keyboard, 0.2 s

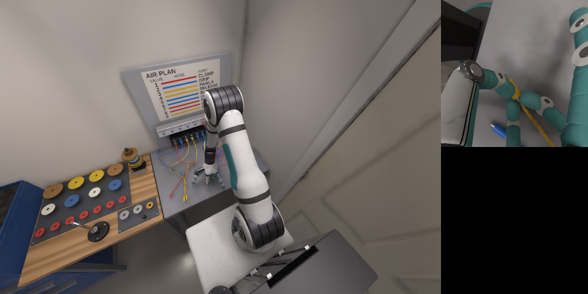R -71 849 425, -6 92 -39, 15 39 91, 12, tips 0 -12 131, 94 -31 143, 10 11 133, -10 11 133, -94 -31 143. Base. Camera 880, 0 77 64, 100 0 0

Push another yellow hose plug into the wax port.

> r16 x4
